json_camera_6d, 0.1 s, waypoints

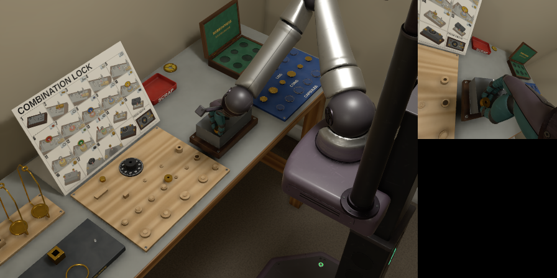R 29 -34 1694, -1 71 71, -32 -68 67, 17, tips 13 30 124, 24 61 125, 7 63 125, -10 41 57, -21 41 52. Base. Camera 1272, 0 -70 -71
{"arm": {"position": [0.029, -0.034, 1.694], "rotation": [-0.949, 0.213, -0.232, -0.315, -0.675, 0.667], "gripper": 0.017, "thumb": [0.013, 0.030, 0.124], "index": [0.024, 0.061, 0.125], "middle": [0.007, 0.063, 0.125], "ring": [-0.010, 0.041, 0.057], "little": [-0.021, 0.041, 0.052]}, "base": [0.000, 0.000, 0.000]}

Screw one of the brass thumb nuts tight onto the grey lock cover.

{"arm": {"position": [0.029, -0.034, 1.694], "rotation": [-0.798, -0.434, 0.418, 0.603, -0.568, 0.561], "gripper": 0.003, "thumb": [0.017, 0.047, 0.119], "index": [0.023, 0.054, 0.123], "middle": [0.006, 0.058, 0.122], "ring": [-0.010, 0.041, 0.057], "little": [-0.021, 0.042, 0.051]}, "base": [0.000, 0.000, 0.000]}
